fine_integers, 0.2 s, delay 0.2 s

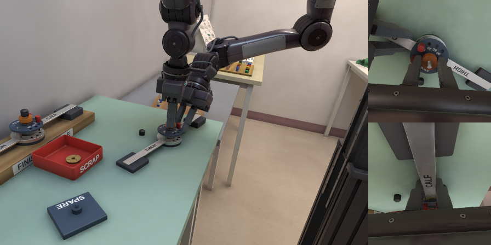R 366 -40 861, 13 57 -81, -98 22 0, 18. L 376 15 906, 0 0 -100, -20 98 0, 26. Base. Camera 173 656 1224, 23 -87 -43, -95 -30 11
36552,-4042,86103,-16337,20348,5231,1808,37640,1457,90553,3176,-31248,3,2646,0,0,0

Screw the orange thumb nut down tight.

36482,-4033,85997,-16552,20312,5220,0,37612,1458,90591,2947,-31260,-16,3745,1,0,-1
